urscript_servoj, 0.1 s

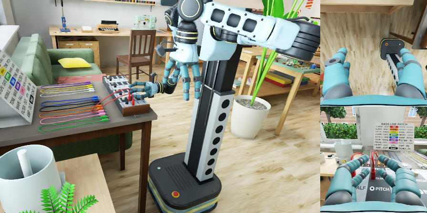R joints -33 12 -39 106 60 43 22, 368 -68 96, 100 4 0, 4 -100 3, 19, tips 19 -18 131, 19 17 131, -19 17 131, -19 -18 131. L joints 90 88 -78 123 -83 101 -55, 368 363 291, 0 0 -100, 0 -100 0, 112, tips 19 66 131, 19 -66 131, -19 -66 131, -19 66 131. Torso joints 759. Base. Camera 699 867 525, -42 -79 -46, -90 43 8
servoj([-0.5680, 0.2169, -0.6871, 1.8565, 1.0397, 0.7518, 0.3924]) # right
rq_move(212) # right
set_thumb([0.019, -0.018, 0.131]) # right
set_index([0.019, 0.017, 0.131]) # right
set_middle([-0.019, 0.017, 0.131]) # right
set_ring([-0.019, -0.018, 0.131]) # right
servoj([1.5728, 1.5386, -1.3537, 2.1382, -1.4511, 1.7561, -0.9599]) # left
rq_move(0) # left
set_thumb([0.019, 0.066, 0.131]) # left
set_index([0.019, -0.066, 0.131]) # left
set_middle([-0.019, -0.066, 0.131]) # left
set_ring([-0.019, 0.066, 0.131]) # left
set_torso([0.759])
set_base([0.000, 0.000, 0.0000])

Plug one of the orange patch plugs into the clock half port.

servoj([-0.5905, 0.4555, -0.6386, 2.0835, 1.1286, 0.5254, 0.4862]) # right
rq_move(214) # right
set_thumb([0.019, -0.017, 0.131]) # right
set_ring([-0.019, -0.016, 0.131]) # right
servoj([1.5724, 1.5364, -1.3541, 2.1384, -1.4520, 1.7560, -0.9575]) # left
